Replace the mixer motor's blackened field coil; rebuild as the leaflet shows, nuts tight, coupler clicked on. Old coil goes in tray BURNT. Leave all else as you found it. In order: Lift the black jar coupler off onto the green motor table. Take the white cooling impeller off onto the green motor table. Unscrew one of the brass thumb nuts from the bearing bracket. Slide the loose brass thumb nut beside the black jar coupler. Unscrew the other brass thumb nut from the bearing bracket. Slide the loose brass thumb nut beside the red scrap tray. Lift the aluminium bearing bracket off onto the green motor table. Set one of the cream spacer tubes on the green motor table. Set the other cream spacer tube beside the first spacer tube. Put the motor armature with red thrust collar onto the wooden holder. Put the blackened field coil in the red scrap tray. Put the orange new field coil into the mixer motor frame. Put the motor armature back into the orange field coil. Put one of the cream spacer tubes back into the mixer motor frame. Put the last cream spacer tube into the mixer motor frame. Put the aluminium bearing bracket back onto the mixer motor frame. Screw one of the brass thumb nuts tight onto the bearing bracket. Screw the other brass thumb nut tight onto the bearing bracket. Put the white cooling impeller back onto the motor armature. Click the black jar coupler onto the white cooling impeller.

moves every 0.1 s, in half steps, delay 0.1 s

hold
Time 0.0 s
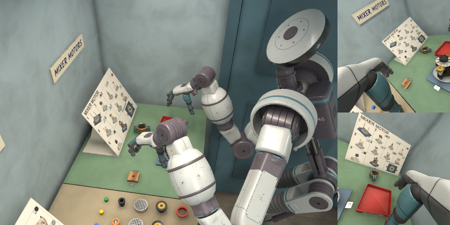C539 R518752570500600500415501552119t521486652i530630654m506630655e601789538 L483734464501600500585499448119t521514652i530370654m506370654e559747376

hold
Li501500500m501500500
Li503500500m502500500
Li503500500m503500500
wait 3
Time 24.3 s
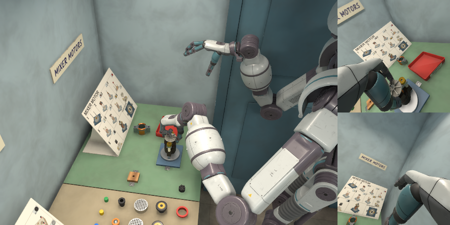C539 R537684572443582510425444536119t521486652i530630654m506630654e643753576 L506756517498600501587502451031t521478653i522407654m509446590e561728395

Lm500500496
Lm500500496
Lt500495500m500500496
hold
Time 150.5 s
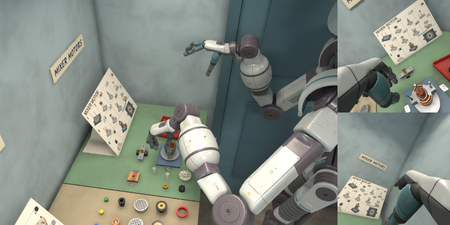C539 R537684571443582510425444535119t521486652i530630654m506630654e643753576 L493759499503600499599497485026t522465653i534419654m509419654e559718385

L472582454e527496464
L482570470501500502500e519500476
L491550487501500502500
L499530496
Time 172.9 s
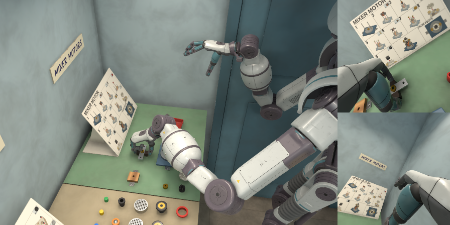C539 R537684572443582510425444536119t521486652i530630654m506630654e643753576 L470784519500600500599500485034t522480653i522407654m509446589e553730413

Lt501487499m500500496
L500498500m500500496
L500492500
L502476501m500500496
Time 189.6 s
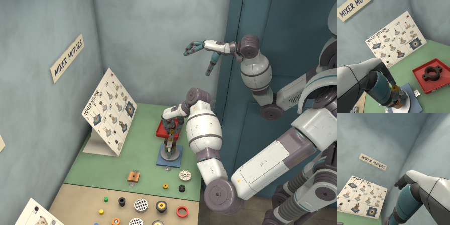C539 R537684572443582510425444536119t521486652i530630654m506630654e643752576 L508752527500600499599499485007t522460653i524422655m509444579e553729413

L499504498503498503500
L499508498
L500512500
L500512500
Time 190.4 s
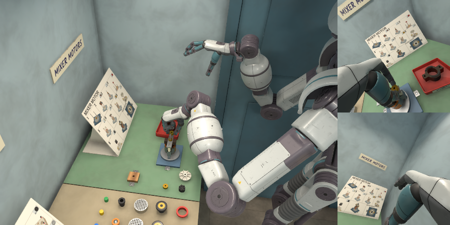C539 R537684572443582510425444536119t521486652i530630654m506630654e643752576 L508755526499600501599501486007t522460653i524422655m509444579e555730411

L498504501t501492498i501509497
L497506503499502498500t500497499i500504499
Lt500499500i500499500
L499506498t501500500
L507506483i500499500
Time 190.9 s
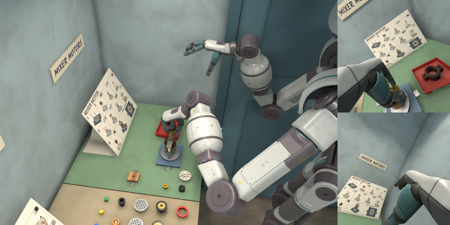C539 R537684571443582510426444536119t521486652i530630654m506630654e643752576 L508755527500600500599500485009t522462653i523421655m509444579e555730411

L516504475t500501500i500499500
L520500504t500502500i500498500
L515500542t500503500
L489500551t500502500
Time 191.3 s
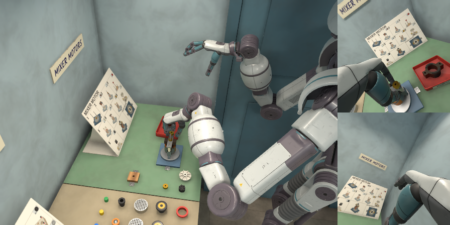C539 R537684571443582510425444535119t521486652i530630654m506630654e643752576 L510756525500600500599500485014t522463653i522413656m509444579e555731412

L464502529i501506499e484492527
L458498479t499502500m500501503
L479498444i500501500m500501507
L512500443
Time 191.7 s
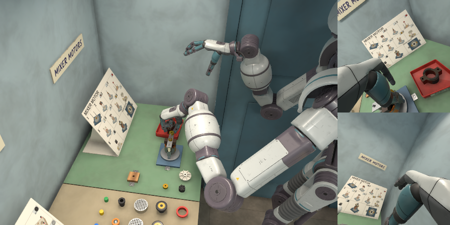C539 R537684573443582510426444536119t521486652i530630654m506630654e643752576 L505756529500600500599499484017t527469654i523418655m509445581e554729412

L536502469t493494499m500501505
L537502521m500500503
L521502558t500499500m500501504
L488500557i500501500m500500503e484506554
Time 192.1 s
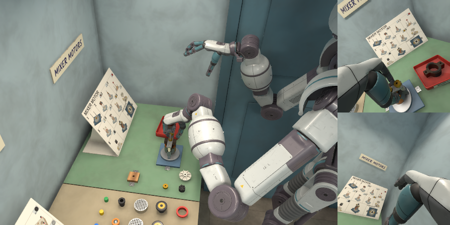C539 R537684571443581510425443535119t521486652i530630654m506630654e643752575 L510756525500600501599500485016t521466653i522413656m509446587e556731412

L465502527t501501500i501506499m500500503e484492527
L459498476i500502500e491484481
L479498444m500500502e505484447
L514500446t497499500e514492446
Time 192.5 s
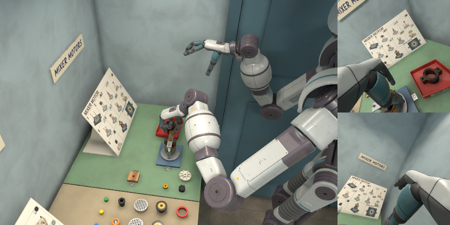C539 R537684572443582510426444536119t521486652i530630654m506630654e643753576 L505756528500600500599500484018t526470654i523418655m509446591e554729411

L537500473t494494499e513500470
L539502522m500500501
L519504556t500499500
L486500556
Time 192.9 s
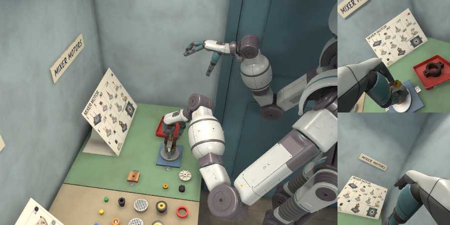C539 R537684571443582510425444535119t521486652i530630654m506630654e643752575 L510756525500600500599500485017t521466653i522413656m509446592e555731412

L463502527i501506498
L461498478i500502499
L481498444
L512500445e510488445
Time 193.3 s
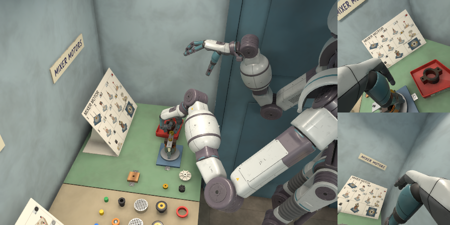C539 R537684572443582510426444536119t521486652i530630654m506630654e643752576 L505756529501600500599499485017t526470654i523418654m509446592e554730412

L536500471t495495498i500499500e511496468
L537502521t498497499e504510516
L521502556
L488502555t500500501i500502500
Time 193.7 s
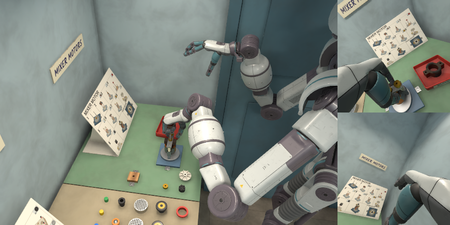C539 R537684571443581510426443535119t521486652i530630654m506630654e643752575 L510756525500600501599500485016t521466653i522413655m509446592e555731412

L463502527t501501500
L459498477
L481500444
L514500446
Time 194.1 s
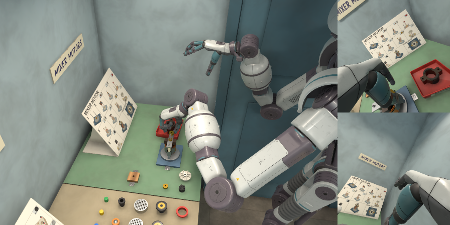C539 R537684572443582510425444536119t521486652i530630654m506630654e643752576 L505756528501600500599499485018t526470654i523417655m509446592e554730412

L535500473t494494499e511498468
L537500521t498497500e501508517
L519500556e491514552
L488502555e486508554
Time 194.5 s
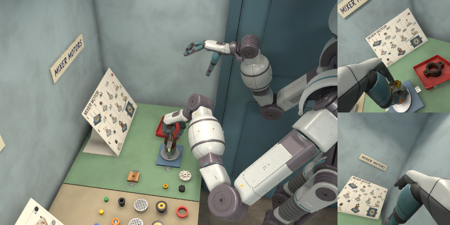C539 R537684571443581510425443535119t521486652i530630654m506630654e643752575 L510756525500600500599500485017t521466653i522413656m509446592e555731412

L463502527i501506499
L461498478i500502500
L481500444
L514500446
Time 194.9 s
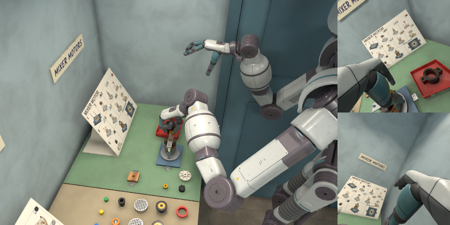C539 R537684572443582510426444536119t521486652i530630654m506630654e643752576 L505756529501600500599499484018t525470654i523418655m509446592e554729412

L536502471
L537502521
L519502556e493514552
L486500556e484504554
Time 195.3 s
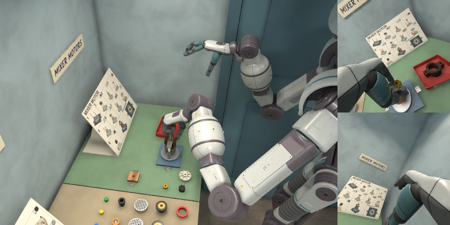C539 R537684571443582510425444535119t521486652i530630654m506630654e643752575 L510756525500600500599500485017t521467653i522413656m509446592e556731412

L465502527i501506499e483494528
L461500478e493486481
L481500444i500500499
L512498445
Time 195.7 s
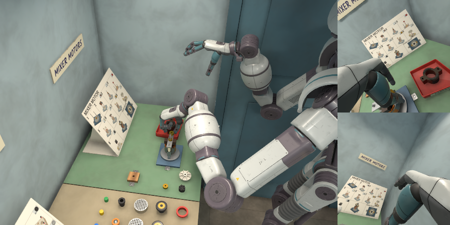C539 R537684572443582510425444536119t521486652i530630654m506630654e643752576 L505757529501600500599499484018t525470654i523418655m509446592e554729412

L536500471i500499500
L539500522
L521500556
L486502556
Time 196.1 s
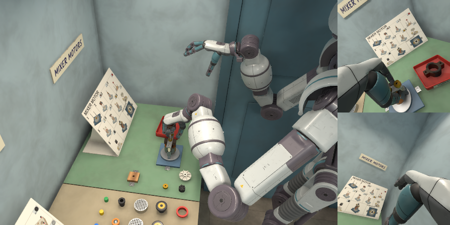C539 R537684571443582510425443535119t521486652i530630654m506630654e643752575 L510756525500600501599500485017t521467653i522412655m509446592e556731412

L463504527i501507499
L459498477i500503500e491482481
L481498444i500501500e501478446
L514500446
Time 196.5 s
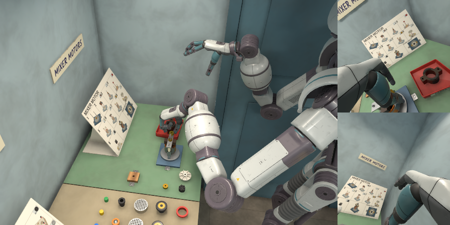C539 R537684572443582510426444536119t521486652i530630654m506630654e643752576 L505757529500600500599499484018t526470654i523418655m509446592e554729412

L536502471
L537502521
L519500556
L488500557i500501500
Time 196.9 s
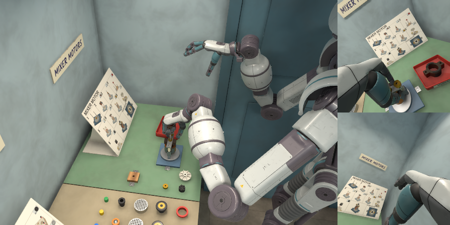C539 R537684571443582510425443535119t521486652i530630654m506630654e643752575 L510756525500600500599500485017t521467653i522413656m509446592e556731412

L465502527i501506499
L461498478i500502500e491482481
L479500444
L512500445
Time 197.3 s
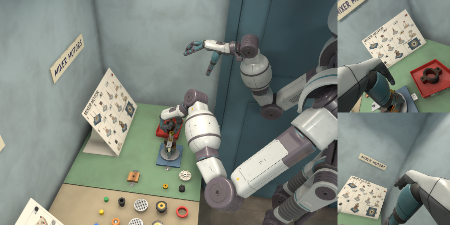C539 R537684572443582510426444536119t521486652i530630654m506630654e643752576 L505757529500600500599500484018t525470654i523418655m509446592e554729412

L536502471
L539500522
L521502556
L486502556
